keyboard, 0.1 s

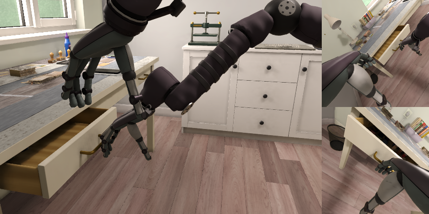R -102 408 738, 2 100 0, -97 2 23, 114, tips 15 -24 137, 21 109 141, 4 110 140, -13 110 136, -28 111 118. L -89 156 462, 0 100 0, 83 0 -56, 114, tips 15 24 137, 21 -109 141, 4 -109 141, -13 -110 136, -28 -111 118. Camera 423, 0 33 95, 100 0 0

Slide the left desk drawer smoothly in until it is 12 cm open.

R> a3
